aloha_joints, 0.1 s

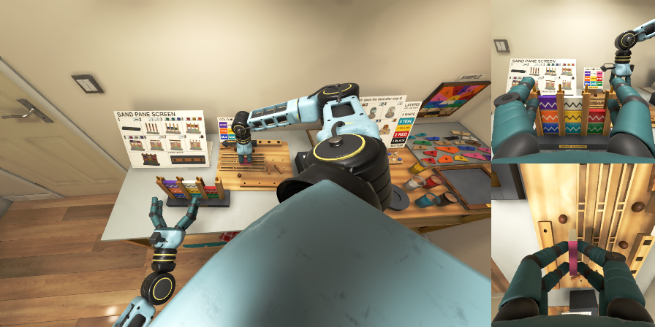R joints 52 72 -82 97 -107 68 -103, 402 -400 132, -5 -5 -100, 66 -75 0, 6, tips 18 -11 131, 19 11 131, -19 12 130, -19 -11 130. L joints 20 37 -80 105 77 32 43, 398 -54 249, 65 -75 9, -75 -66 0, 110, tips 19 63 131, 19 -63 131, -19 -63 131, -19 63 131. Torso joints 871. Base. Head -49 55. Camera 101 -55 760, 37 -43 -82, -75 -66 0
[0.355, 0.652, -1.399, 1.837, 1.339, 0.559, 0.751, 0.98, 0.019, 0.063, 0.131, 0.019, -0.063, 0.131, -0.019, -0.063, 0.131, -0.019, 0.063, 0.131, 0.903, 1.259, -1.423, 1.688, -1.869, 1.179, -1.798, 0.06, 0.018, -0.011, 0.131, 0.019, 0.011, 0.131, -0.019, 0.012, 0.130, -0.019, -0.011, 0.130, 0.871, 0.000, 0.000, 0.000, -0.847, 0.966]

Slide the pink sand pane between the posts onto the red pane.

[0.355, 0.651, -1.399, 1.837, 1.340, 0.558, 0.750, 0.98, 0.019, 0.063, 0.131, 0.019, -0.063, 0.131, -0.019, -0.063, 0.131, -0.019, 0.063, 0.131, 1.011, 1.223, -1.415, 1.865, -1.869, 1.342, -1.614, 0.00, 0.018, 0.000, 0.126, 0.019, -0.007, 0.122, -0.019, -0.003, 0.124, -0.019, 0.004, 0.124, 0.872, 0.000, 0.000, 0.000, -0.847, 0.966]
